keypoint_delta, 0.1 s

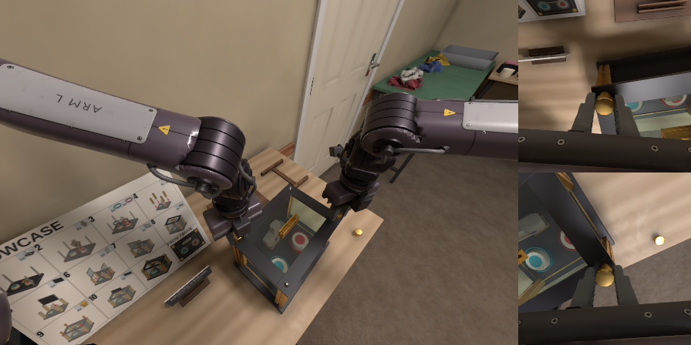R 206 439 276, 0 100 0, 94 0 35, 23. L -53 440 214, 0 100 -1, 84 1 54, 23. Base. Head 3 46. Camera 642, 0 72 70, 100 0 0

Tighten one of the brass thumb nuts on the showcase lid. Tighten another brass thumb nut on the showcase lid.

R500500501506499518496499479 L500500499498499481500499523 B500500500 E501500
